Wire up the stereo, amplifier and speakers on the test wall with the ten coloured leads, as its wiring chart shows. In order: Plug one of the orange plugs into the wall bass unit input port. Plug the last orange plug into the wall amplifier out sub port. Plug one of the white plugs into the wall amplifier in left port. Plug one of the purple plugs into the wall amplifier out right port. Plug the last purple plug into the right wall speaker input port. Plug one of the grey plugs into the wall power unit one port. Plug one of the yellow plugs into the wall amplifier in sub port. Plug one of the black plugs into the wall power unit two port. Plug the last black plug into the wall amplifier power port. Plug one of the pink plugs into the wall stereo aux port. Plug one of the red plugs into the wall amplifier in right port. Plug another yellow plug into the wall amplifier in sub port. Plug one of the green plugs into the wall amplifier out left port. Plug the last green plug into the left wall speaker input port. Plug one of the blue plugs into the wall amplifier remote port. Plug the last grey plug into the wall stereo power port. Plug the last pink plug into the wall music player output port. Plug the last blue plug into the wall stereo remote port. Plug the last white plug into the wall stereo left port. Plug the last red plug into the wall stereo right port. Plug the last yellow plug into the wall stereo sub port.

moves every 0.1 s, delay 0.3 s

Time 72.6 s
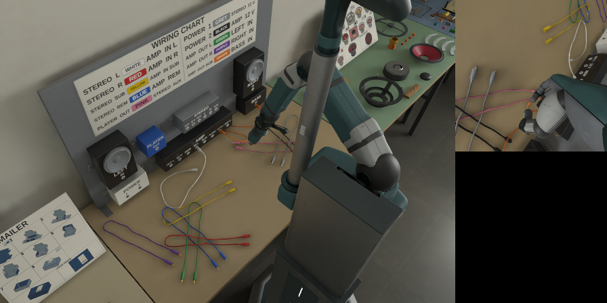C551 R535806523527570566428560466011t518529606i517565608m507544574e562672468

B450500501
B443500501
B438500502
B436500502
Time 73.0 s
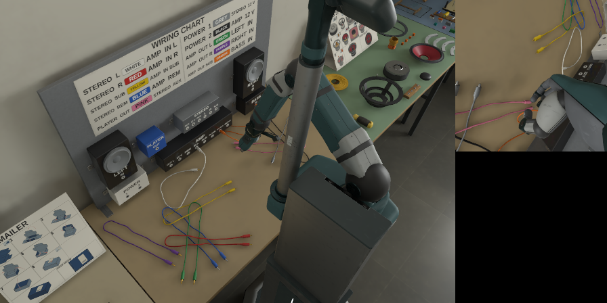C551 R524806512527570566428560465011t518529606i517565608m507544574e553672459

B436500501
B439500501
B443500501
B450500501
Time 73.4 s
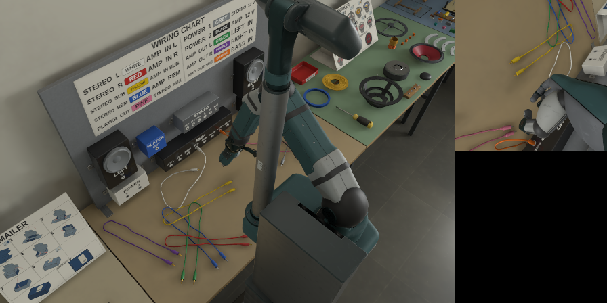C551 R504806492527570566428560465011t518529606i517565608m507544574e534672440

B458500501
B469500501
B480500501
R501500501
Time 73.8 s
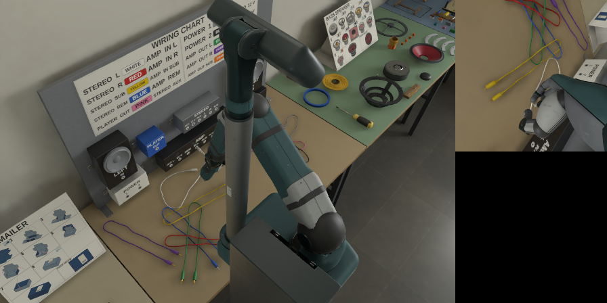C551 R487806475527570566428560465011t518529606i517565608m507544574e516672422

B499500508
B501500522
R499500499 B500500539
B500500553
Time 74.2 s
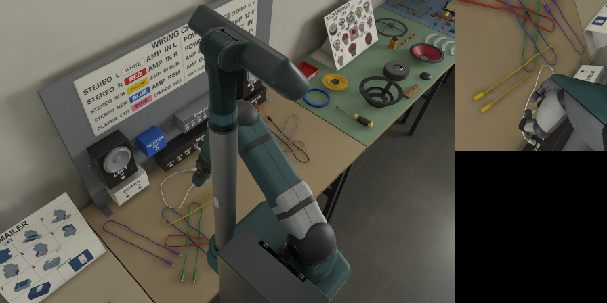C551 R481806470526570566429560465011t518529606i517565608m507544574e509672415

R499500499 B500500562
B500500567
B500500568
B500500565
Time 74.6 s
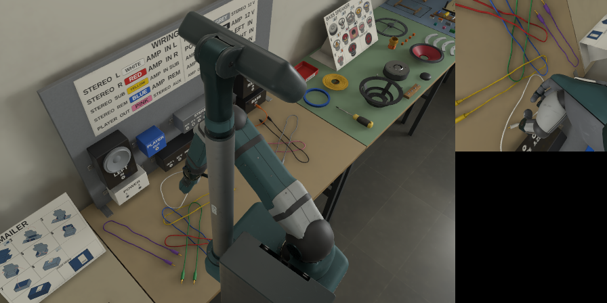C551 R465806461518570569434560456011t518529606i517565608m507544574e502672411

B500500558
B500500547
B500500533
B500500517
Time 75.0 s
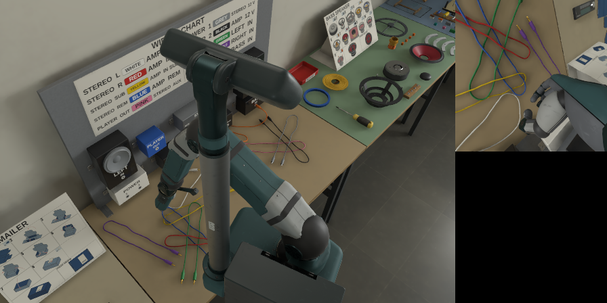C551 R443806443503570571444560443011t518529606i517565608m507544574e488672402

R501499501
hold
hold
hold
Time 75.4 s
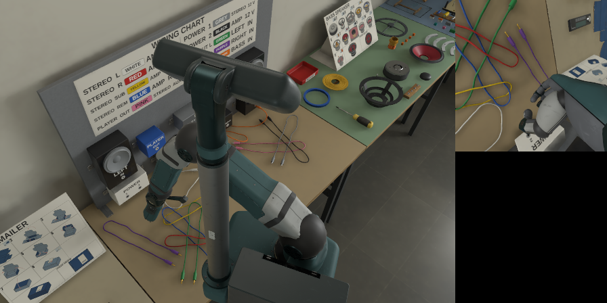C551 R435806435497570571449560439011t518529606i517565608m507544574e483672396

R496501499499505502500
R493501498497510504500
R490502496495514505500
R487502495494517506500
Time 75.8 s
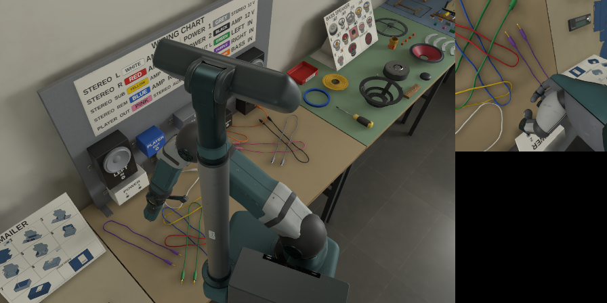C551 R435806435498570571448560439011t518529606i517565608m507544574e483672396

R485502494493519508500
R484503493492521509500
R482503493491523510500
R481503493491524510500
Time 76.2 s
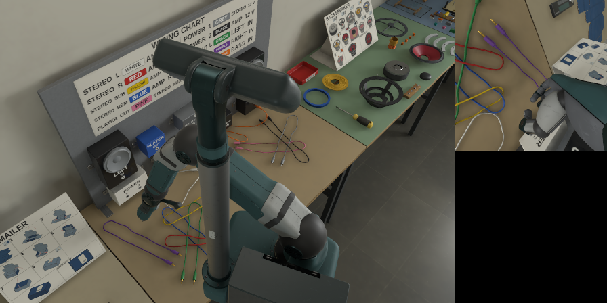C551 R430807434507576565430550449011t518529606i517565608m507544574e481674395

R481503493490524510500
R483503493490524510500
R483503494490524510500
R483503494489523511500
